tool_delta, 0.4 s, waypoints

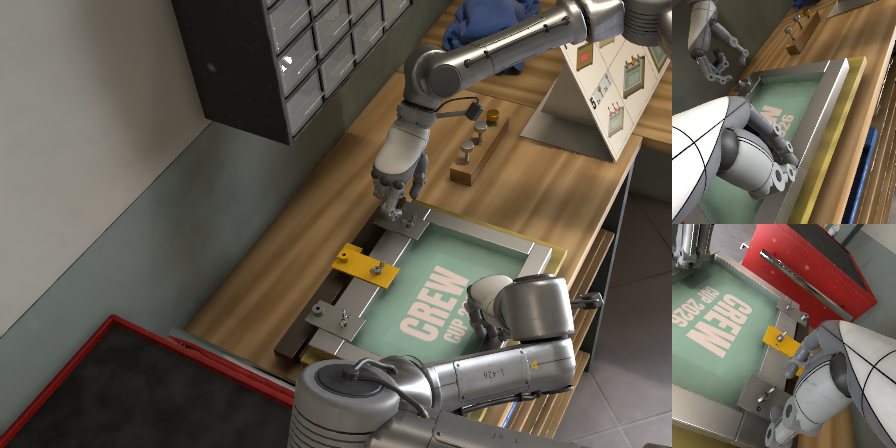R 8 1017 981, -1 100 0, -61 -1 -79, 21, tips 15 24 122, 17 75 123, 7 47 80, -11 44 71. L 136 1049 735, 0 100 1, 36 1 -93, 0, tips 18 -46 132, 24 -57 134, 6 -57 134, -11 -61 131. Base. Camera 1926, -8 73 68, 99 11 0

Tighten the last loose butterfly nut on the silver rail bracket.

R497500511501500494499t500502499i500502500m499500500r500500500 L498501511499500500500t500497499i500500500m500499500r500499500 B500500500
